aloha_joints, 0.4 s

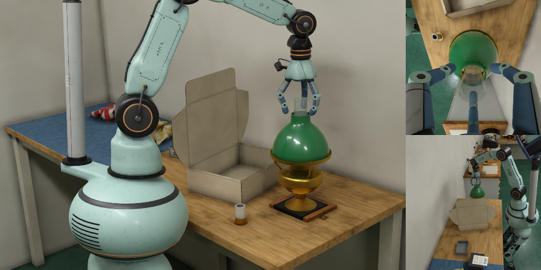R joints 39 15 97 4 63 -1, 369 -295 1110, 0 0 -100, 76 -65 0, 72, tips 0 -45 146, 38 22 146, -38 22 146. Torso joints 298. Base. Camera -1085 -1191 1592, 71 63 -31, 65 -76 -5
[0.684, 0.259, 1.702, 0.074, 1.100, -0.013, 0.51, 0.000, -0.045, 0.146, 0.038, 0.022, 0.146, -0.038, 0.022, 0.146, 0.298, 0.000, 0.000, 0.000]

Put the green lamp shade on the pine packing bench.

[0.681, 0.277, 1.739, 0.076, 1.043, -0.015, 0.53, 0.000, -0.046, 0.147, 0.040, 0.023, 0.146, -0.040, 0.023, 0.146, 0.298, 0.000, 0.000, 0.000]
